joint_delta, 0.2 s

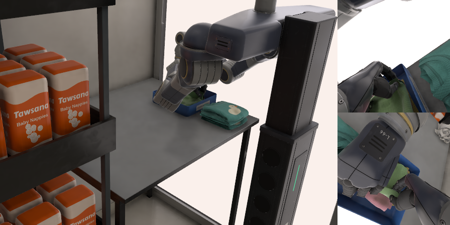R joints 16 56 -15 45 23 -100 -93, 587 -294 861, 0 -45 -89, 0 89 -45, 1, tips 16 43 122, 20 59 125, 4 59 124, -12 55 122, -28 57 110. L joints -29 54 -36 38 72 -46 -57, 475 -300 858, 2 -31 -95, -5 95 -31, 1, tips 17 -43 121, 21 -59 124, 4 -60 125, -13 -56 121, -28 -57 109. Torso joints 594. Base. Camera -556 1014 1560, 61 -66 -44, -71 -70 6

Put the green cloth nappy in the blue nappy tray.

R505498505494507506490499t501514494i500489496m499496499r500500500 L490513494480491498510499t501490496i499509497m500503498r500500500l500500500 B500500500
